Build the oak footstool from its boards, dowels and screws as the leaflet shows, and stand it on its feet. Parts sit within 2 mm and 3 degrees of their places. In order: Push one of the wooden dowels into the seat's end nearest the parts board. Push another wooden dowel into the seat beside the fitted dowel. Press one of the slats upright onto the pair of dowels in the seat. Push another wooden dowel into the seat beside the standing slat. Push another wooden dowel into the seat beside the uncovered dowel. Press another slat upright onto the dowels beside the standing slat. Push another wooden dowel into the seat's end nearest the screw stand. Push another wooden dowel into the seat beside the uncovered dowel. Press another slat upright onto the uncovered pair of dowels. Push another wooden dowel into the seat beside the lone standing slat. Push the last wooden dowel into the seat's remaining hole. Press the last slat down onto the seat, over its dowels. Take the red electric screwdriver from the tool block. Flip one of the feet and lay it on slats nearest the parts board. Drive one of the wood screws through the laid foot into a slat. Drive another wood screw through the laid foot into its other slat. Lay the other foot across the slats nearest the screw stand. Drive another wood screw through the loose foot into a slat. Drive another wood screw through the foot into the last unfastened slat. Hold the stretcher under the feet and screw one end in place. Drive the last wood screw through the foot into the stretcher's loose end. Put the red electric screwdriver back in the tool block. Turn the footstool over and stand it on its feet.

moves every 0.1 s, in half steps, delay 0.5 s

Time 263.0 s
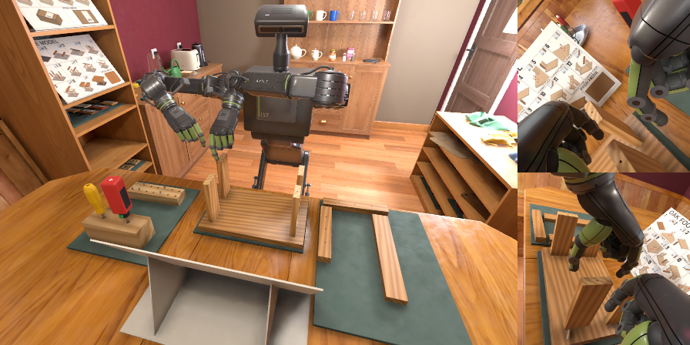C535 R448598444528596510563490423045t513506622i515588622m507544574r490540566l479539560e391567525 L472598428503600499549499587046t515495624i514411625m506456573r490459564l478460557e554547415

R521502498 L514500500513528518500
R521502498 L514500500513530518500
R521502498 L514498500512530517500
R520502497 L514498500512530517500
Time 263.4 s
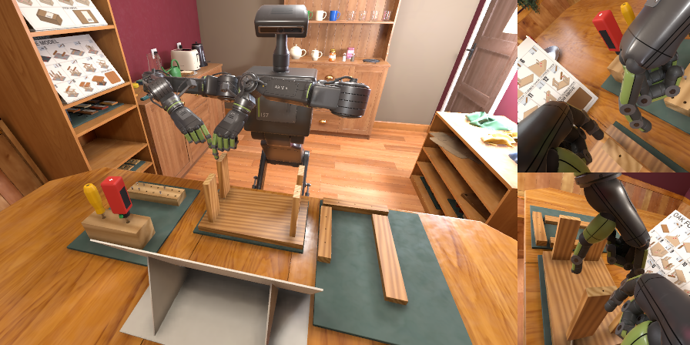C535 R454599442528596510563490423045t513506622i515588622m507544574r490540566l479539560e391565521 L474598429491599509567499574046t515495624i514411625m506456574r490459566l478461559e568554411

R518502498500498500500e501488487 L511502500512528517500
R517502497 L510508498510522515500
R516502498 L508516500507516510500
R510508501 L506518500503508506500
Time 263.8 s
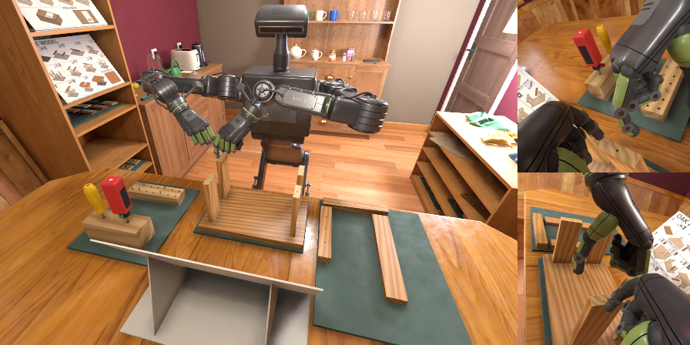C535 R458600441528596510563490423045t513506622i515588622m507544574r490540566l479539560e391564518 L476598428482596521582503558046t515495624i514411625m506456574r490459566l479461559e580564409

R503510503 L503516503
R502514504 L504518504
R503514503 L504522504501500499500i500501500e506506500
R503516503e499502504 L504528504
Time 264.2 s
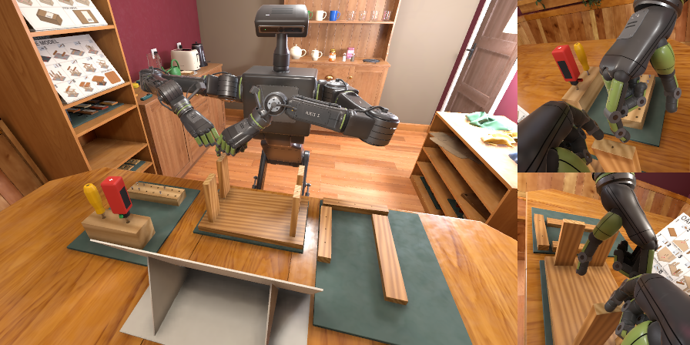C535 R462601440528596510563490423045t513506622i515588622m507544574r490540566l479539560e391562516 L478599428476592532590509542046t515495624i514411625m506456574r490459566l479461559e587572409

R502518504 L504534504
R502518504i500500501 L503534506i500503501
R500522503 L503540506
R500528503 L502546507i500504501
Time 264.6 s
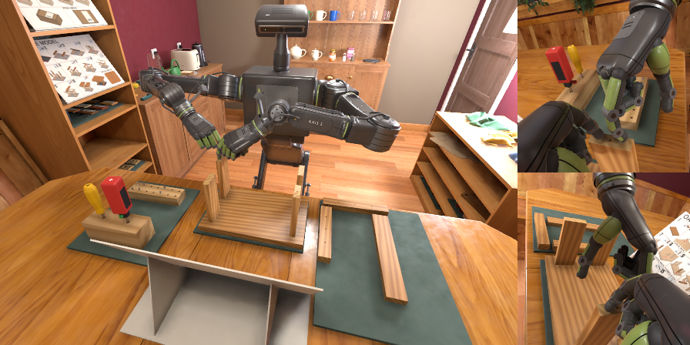C535 R463604441528596510563490423045t513506622i515588622m507544574r490540566l479539560e391563516 L478602428474591533591511540046t515495624i515410625m506456574r490459566l479461559e588575410

R502534504 L502552507505502489500i499506501
hold
R500532503 Li499509502
Ri501498503 Li499511502
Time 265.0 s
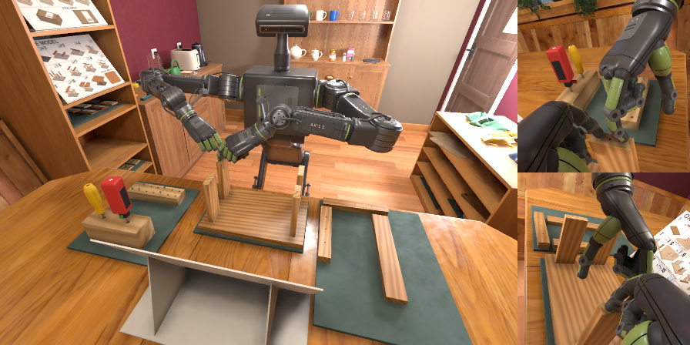C535 R463605441528596508563488423046t513506622i515589622m507544574r490540566l479539560e391564517 L479604428472590532591514540047t515495624i516409625m506456574r490459566l479461559e590576410

Li499512502
Li498513501
R502534504i501498502 L496550507i498513501
R502536504i501497502 L496552507i498514501
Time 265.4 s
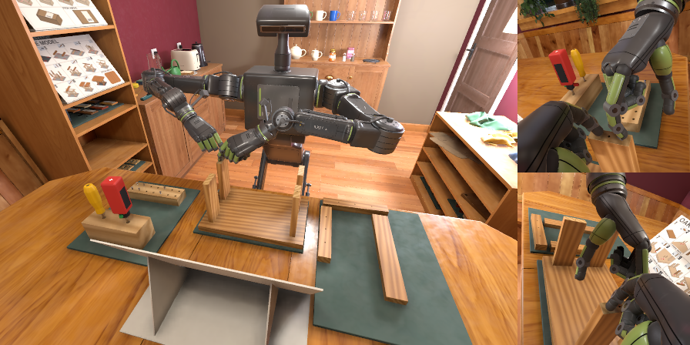C535 R463606441530595505562485423046t513506622i514590621m507544574r490540566l479539560e391565519 L480605428468590531590518540048t515495624i516406624m506456574r490459566l479461559e591578410

L499554507i499514501
R502538504 L499556507i499515501
Li499516501
Li499517501
Ri500496502 Li499518501
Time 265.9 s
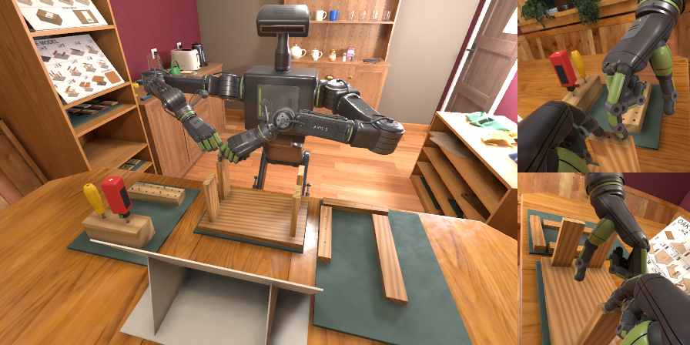C535 R463606441530595504562483423046t513506622i515589622m507544574r490540566l479539560e391565519 L479604428467590530590519540048t515495624i515408625m506456574r490459566l479461559e591578410

hold
Li499519501
R503538506i500495502 L497558509i499520500
R503540506
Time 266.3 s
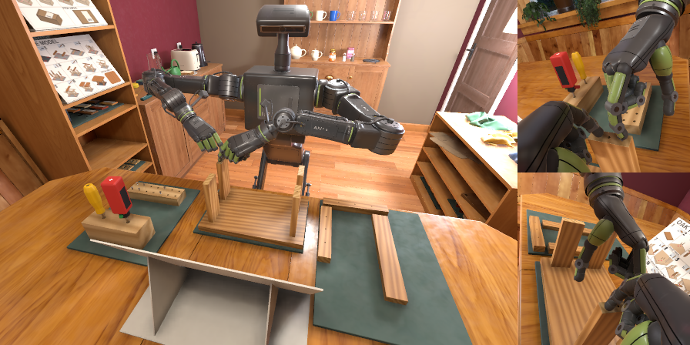C535 R463606441531595503562483423046t513506622i515590622m507544574r490540566l479539560e391565519 L479605428466589530589520540047t515495624i515408625m506456574r490459566l479461559e592578410

R503542506 L500562508i499521500
Ri500494501
L500562508i499522500
R502542504
Ri500493502 Li499523500
Ri500492502 Li499524500
R502536504 L499558510t500503500i499521501
R502514504 L500536508
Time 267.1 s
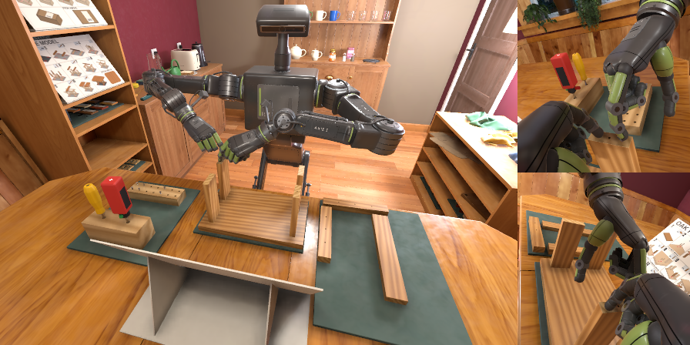C535 R463606441531595503562482423046t513506622i515590622m507544574r490540566l479539560e391565519 L479605428466589529589521540047t515495624i515408625m506456574r490459566l479461559e592579411

R499490504i500491503 L499510507i499522501
R480480492517498502500 L496482507
R460480479515500495500i501492501 L500460508505498483500
R445492468514498491500i500503499 L499464507499488483500i500507500
R441512461514498488500i500506498 L496480504494480483500i501486500
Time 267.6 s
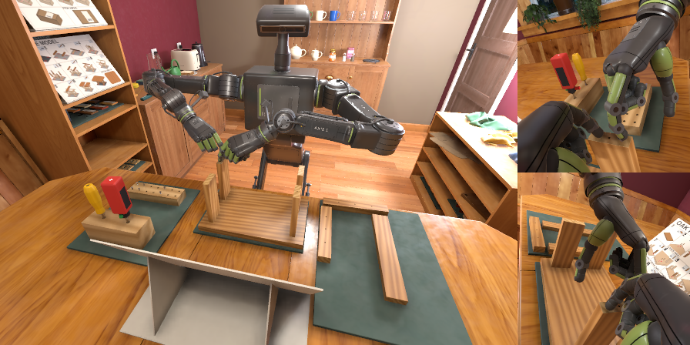C535 R463606441530595504562484423046t513506622i514591622m507544574r490540566l479539560e391565519 L480604428467589530590520540050t515497624i515408625m506456574r490459566l479461559e592578410

R459546462508500491500 L494494503492476485500i501482499
R483576468i500503499 L492498503492474485500i501485499
R499590475501500501500e502506466 L492498503491476486500
R502592477i500501500 L493498504491476486500e459460503
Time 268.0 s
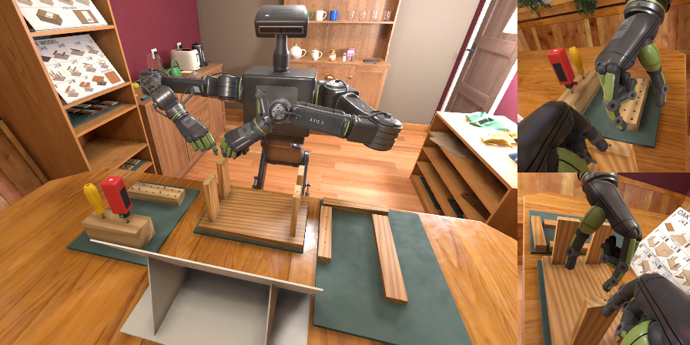C535 R455603437534593515562490423042t513506622i515582624m507544574r490540566l479539560e391564516 L479598429476592531590509543040t515498624i514428626m506456574r490459566l479461559e587571409

R504584479 L494498503491476486500i500499500
R505580483500502500500 L493498502491476486500
R508566488 L490500502491476486500
R512550493 L492498503491476486500
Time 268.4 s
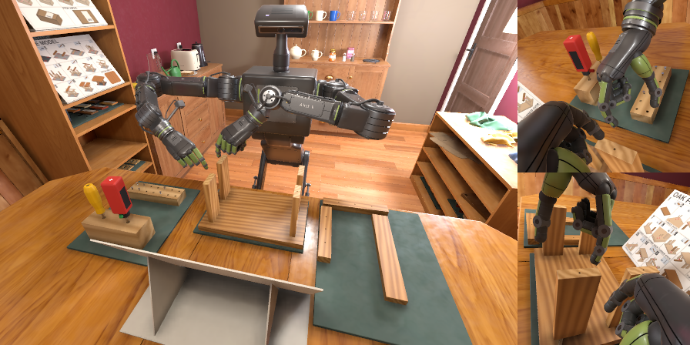C535 R449618430537591519562491422045t513506622i515588622m507544574r490540566l479539560e391565509 L477598429481596522581502559050t515498624i515410626m506456574r490459566l479461559e579563409

R514538497 L492498503493476488500
R514532500 L492498503493476488500
R508522500 L492498503491476486500
R504516501 L492498503491476486500
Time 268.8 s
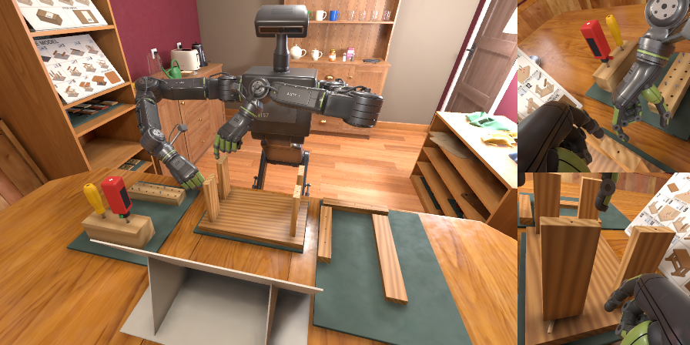C535 R450635426538591520562491422045t513506622i515588622m507544574r490540566l479539560e392569501 L475598429488598513569499573050t515498624i515409626m506456574r490459566l479461559e569555411

R501512501 L492500503491476486500
R501512501 L490500502491476486500
R503510503 L492500503491476486500
R503508506 L493498502491476486500
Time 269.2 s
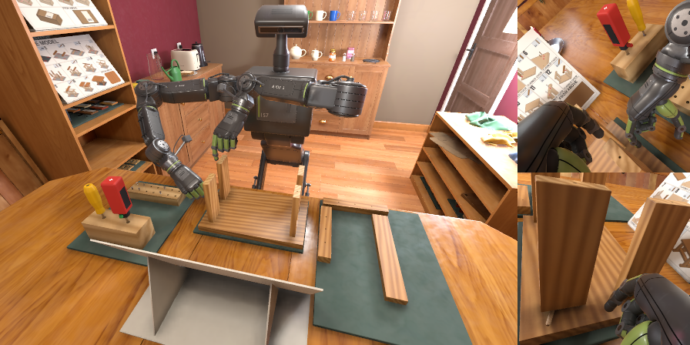C535 R452643425537591519562491422045t513506622i515588622m507544574r490540566l479539560e393572498 L473598429496600506554497584050t515498624i515409626m506456574r490459566l479461559e558549414

R503508506 L493498502491478489500
L494498500494482492500
R504506504501500501500 L497500500497490494500e476492516
hold
